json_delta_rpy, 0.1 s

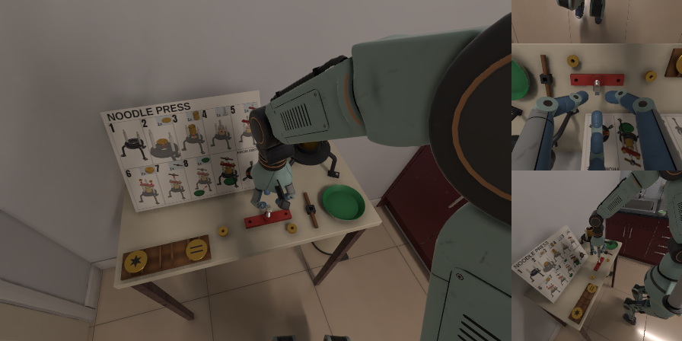R 380 176 117, 0 -1 -100, 27 96 0, 30, tips 0 -23 146, 20 12 147, -19 12 146. Base. Camera 49 210 653, 62 0 -78, 0 -100 0

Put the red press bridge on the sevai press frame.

{"arm": {"position": {"x": 0.0, "y": 0.1, "z": -3.1}}}
